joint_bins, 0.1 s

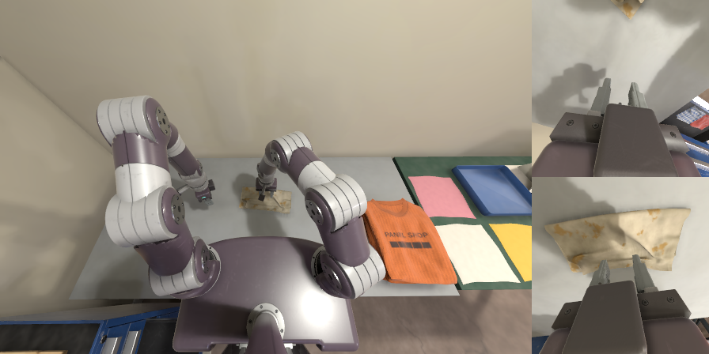R joints -27 46 37 75 0 23 29, 424 -2 879, -1 0 -100, -4 -100 0, 43. L joints 12 23 27 119 1 10 -82, 350 249 984, 1 0 -100, -94 -35 -1, 34. Torso joints 823. Base. Head 0 57. Camera 13 2 1685, 54 0 -84, 0 -100 0

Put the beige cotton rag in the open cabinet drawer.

127 134 128 124 127 126 134 117 128 128 128 128 128 128 128 93 128 128 128 128 128 128
